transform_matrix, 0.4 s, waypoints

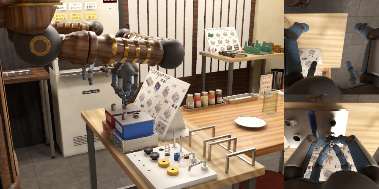R 521 228 181, 0 5 -100, 71 71 4, 18, tips 0 -19 178, 19 0 178, 0 19 179, -19 0 179. L 498 570 194, 1 -1 -100, -70 71 -1, 176, tips 0 98 179, 97 0 179, 0 -98 179, -98 0 179. Base. Camera -25 -1191 639, 39 87 -29, 91 -42 -2
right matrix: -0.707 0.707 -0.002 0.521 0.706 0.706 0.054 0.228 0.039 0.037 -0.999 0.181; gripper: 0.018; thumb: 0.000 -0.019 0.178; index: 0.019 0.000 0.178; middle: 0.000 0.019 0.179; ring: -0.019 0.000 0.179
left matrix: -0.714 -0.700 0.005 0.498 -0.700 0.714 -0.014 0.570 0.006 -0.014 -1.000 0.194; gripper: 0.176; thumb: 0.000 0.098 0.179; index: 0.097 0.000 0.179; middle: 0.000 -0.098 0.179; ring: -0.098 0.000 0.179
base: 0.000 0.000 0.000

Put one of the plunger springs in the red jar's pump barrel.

right matrix: -0.707 0.707 0.002 0.521 0.707 0.707 -0.001 0.231 -0.002 0.001 -1.000 0.173; gripper: 0.003; thumb: 0.000 -0.014 0.175; index: 0.013 0.000 0.175; middle: -0.001 0.011 0.175; ring: -0.012 0.000 0.175
left matrix: -0.715 -0.700 0.006 0.498 -0.700 0.714 -0.015 0.570 0.006 -0.015 -1.000 0.194; index: 0.098 0.000 0.179; middle: 0.001 -0.098 0.179; ring: -0.098 0.001 0.179
